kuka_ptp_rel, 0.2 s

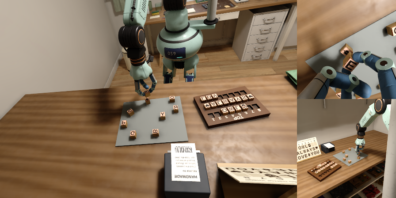R joints 3 38 89 1 45 -52, 544 -33 905, 0 0 -100, 67 74 0, 30, tips 0 28 102, 18 10 147, -17 9 147. Torso joints 289. Camera 1024 230 1356, -64 -35 -68, -32 93 -17

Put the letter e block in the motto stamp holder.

PTP_REL {A1 -5.11, A2 -1.42, A3 2.25, A4 -0.74, A5 -0.67, A6 -5.51}
GRIP(14.2)
